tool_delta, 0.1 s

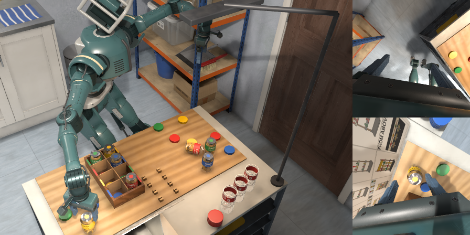R -294 1154 741, 2 100 0, -96 1 29, 72. L 175 1039 1671, 0 100 0, -32 0 -95, 110. Base. Camera 1292, 2 67 75, 100 -4 0

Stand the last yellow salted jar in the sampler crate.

R499500500500500500500 L500500500 B500500500
